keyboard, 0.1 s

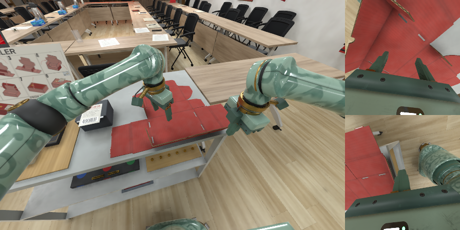R 204 341 225, -3 100 1, 29 1 -96, 0. L -42 345 321, 11 99 3, -69 5 72, 73. Base. Head -8 48. Camera 438, 0 75 67, 100 0 0

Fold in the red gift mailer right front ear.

R> d3 f26 w2 L> d2 f10 s3 i1 e6 z12
